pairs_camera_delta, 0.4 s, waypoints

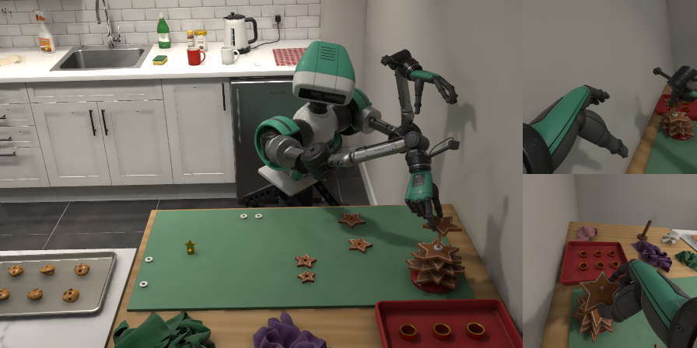R 475 125 1558, 42 88 25, -48 44 -76, 34, tips 15 14 124, 15 81 125, 6 45 63, -10 42 56, -22 42 51. L 537 -215 1797, 11 98 -18, -62 21 75, 96, tips 15 12 123, 21 -106 124, 4 -106 125, -12 -107 122, -28 -104 102. Base. Camera 1093, -3 -87 -49

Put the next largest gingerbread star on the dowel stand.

R: position x=+2 y=+54 z=+30 rotation rx=+0.0 ry=+0.0 rz=-0.1 grip=-16 thumb thumb_x=+1 thumb_y=+18 thumb_z=-3 index index_x=+2 index_y=-18 index_z=-2 middle middle_x=+0 middle_y=+0 middle_z=+0 ring ring_x=+0 ring_y=+0 ring_z=+0 little little_x=+0 little_y=+0 little_z=+0 | L: position x=+0 y=+0 z=+0 thumb thumb_x=+0 thumb_y=+0 thumb_z=+0 | base forward=+0 left=+0 turn_left=+0.0
